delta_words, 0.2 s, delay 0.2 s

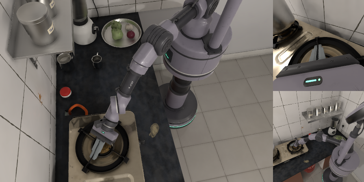R -189 974 225, -43 59 -69, -85 0 53, 4. Camera 1104, 0 87 50, 100 0 0

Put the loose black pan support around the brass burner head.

R down 4 away 1 tipaway 0 close 4
